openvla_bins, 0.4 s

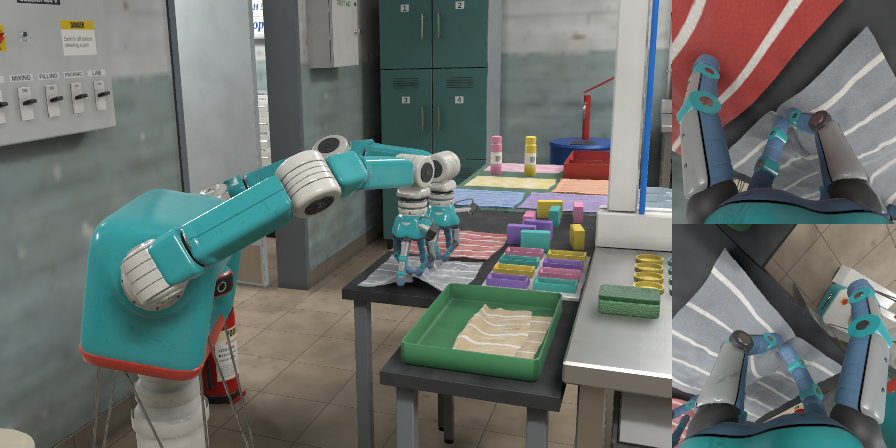R 162 99 1532, 3 97 24, -92 -7 40, 0, tips 0 -12 121, 79 0 120, 0 2 120, -79 0 120. L 248 75 1726, 2 97 24, 91 8 -40, 0, tips 0 11 125, 80 0 120, 0 -2 126, -81 0 119. Base. Camera 509, -3 -97 -24

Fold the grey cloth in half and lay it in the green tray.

128 128 128 128 128 128 1 128 128 128 128 128 128 128 128 128 128 128 128 128 121 126 128 128 128 0 128 128 128 128 128 128 128 128 128 128 128 128 128 128 128
